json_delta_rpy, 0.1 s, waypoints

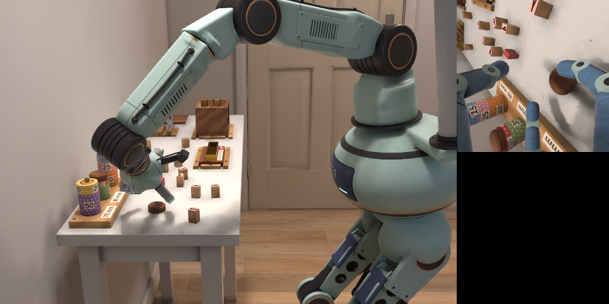R 510 70 62, -22 -75 -63, 36 54 -76, 62, tips 0 -39 146, 34 20 147, -34 19 147. Camera 489 1165 501, -12 -94 -32, -99 14 -2

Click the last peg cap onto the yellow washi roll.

{"arm": {"position": {"x": -0.9, "y": 2.1, "z": -4.7}, "rotation": {"roll": 12.9, "pitch": -6.5, "yaw": -9.1}, "thumb": {"thumb_x": 0.0, "thumb_y": -0.2, "thumb_z": -0.1}, "index": {"index_x": 0.1, "index_y": 0.0, "index_z": -0.1}, "middle": {"middle_x": -0.1, "middle_y": 0.0, "middle_z": -0.1}}}
